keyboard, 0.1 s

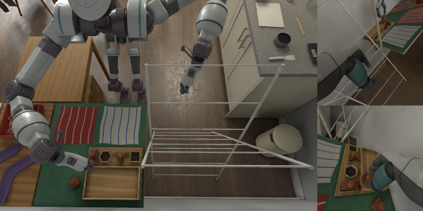R -399 1078 101, -1 100 0, 89 1 -45, 17, tips 22 38 152, 30 77 155, 6 75 153. L 147 1018 526, 0 100 0, 39 1 92, 28, tips 21 -24 153, 22 -91 154, 8 -54 93. Base. Camera 1210, -1 93 37, 100 1 0

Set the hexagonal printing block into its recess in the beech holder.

R> d17 f4 w12 x15 L> x1
